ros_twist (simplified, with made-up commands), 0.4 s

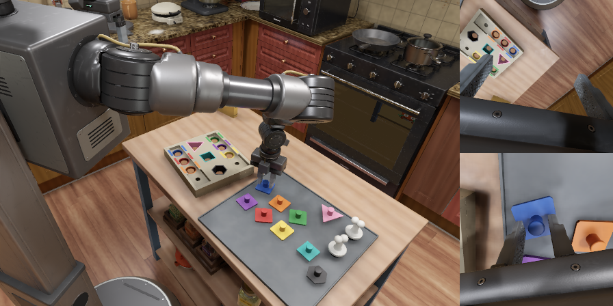R 449 -438 36, 0 0 -100, -12 -99 0, 32. L 314 15 490, 0 0 -100, 0 100 0, 110. Base. Camera -353 -615 832, 72 28 -64, 38 -92 2

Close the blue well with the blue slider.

right_twist: {linear: {x: 0.000, y: 0.000, z: -0.001}, angular: {x: 0.00, y: 0.00, z: 0.00}}
right_gripper: {position: 0.000}
left_twist: {linear: {x: 0.000, y: 0.000, z: 0.000}, angular: {x: 0.00, y: 0.00, z: 0.00}}
left_gripper: {position: 0.110}
cmd_vel: {linear: {x: 0.000, y: 0.000}, angular: {z: 0.000}}
